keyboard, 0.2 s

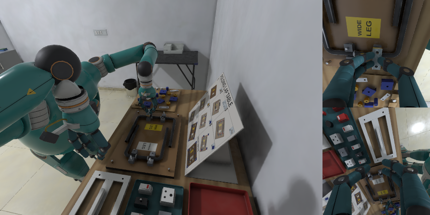R -190 325 288, 0 100 0, -90 0 43, 26, tips 0 -22 145, 12 21 147, -12 20 147. L -85 490 718, 0 100 0, -98 0 18, 5, tips 0 11 144, 12 -11 146, -12 -11 146. Base. Camera 563, -2 55 83, 100 4 0

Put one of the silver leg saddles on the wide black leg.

R> x1 L> f9 w1 x5
